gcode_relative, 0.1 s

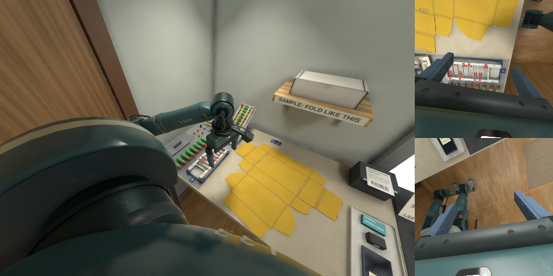R 284 -395 366, 0 0 -100, 0 -100 0, 110. L 371 277 183, 8 -4 -100, -100 3 -8, 110. Base. Head 47 41. Camera 87 61 578, 51 55 -66, 73 -68 0

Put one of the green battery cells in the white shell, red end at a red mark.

T2 G91 G1 X-1.1 Y6.9 Z-6.9 A-1.3 B0.8 C6.3 S110.0
